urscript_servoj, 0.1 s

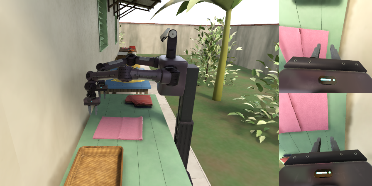R joints 96 11 -115 47 -77 21 37, 628 -155 1015, -3 0 -100, 100 0 -3, 32. L joints 96 11 -116 48 -77 22 37, 627 156 1015, -3 1 -100, 100 1 -3, 33. Torso joints 835. Base. Camera 272 1325 1625, 1 -94 -35, -100 -2 3
servoj([1.6709, 0.1963, -2.0144, 0.8238, -1.3427, 0.3733, 0.6391]) # right
rq_move(181) # right
servoj([1.6762, 0.1977, -2.0220, 0.8320, -1.3419, 0.3766, 0.6530]) # left
rq_move(178) # left
set_torso([0.835])
set_base([0.000, 0.000, 0.0000])

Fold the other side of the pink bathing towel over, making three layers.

servoj([1.6852, 0.1985, -2.0153, 0.8325, -1.3513, 0.3804, 0.6416]) # right
servoj([1.6903, 0.1956, -2.0277, 0.8325, -1.3496, 0.3893, 0.6520]) # left
set_torso([0.807])
